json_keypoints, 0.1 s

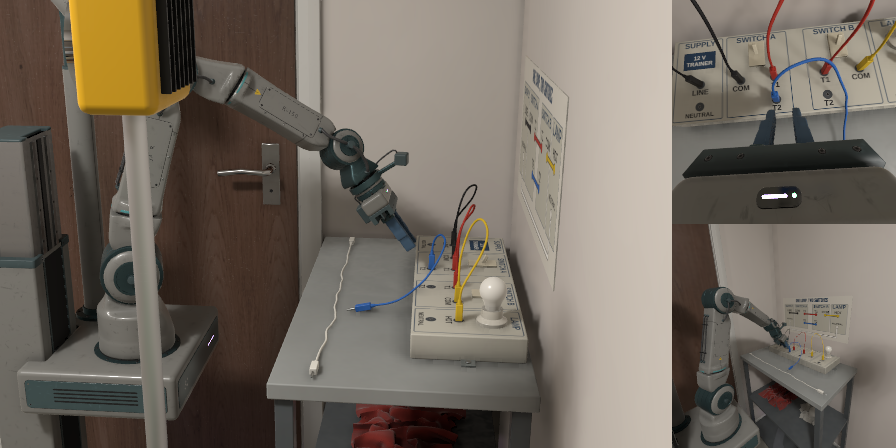R 582 109 965, 59 -2 -81, -3 -100 1, 24. Base. Camera 595 -1491 1482, -9 95 -29, 100 10 0
{"arm": {"points": [511.2, 112.2, 1061.6, 582.9, 131.2, 964.8, 581.6, 87.5, 965.1]}, "base": [0.0, 0.0, 0.000]}

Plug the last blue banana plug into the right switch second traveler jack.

{"arm": {"points": [510.2, 89.2, 1084.3, 564.6, 108.6, 976.9, 562.9, 65.0, 977.0]}}
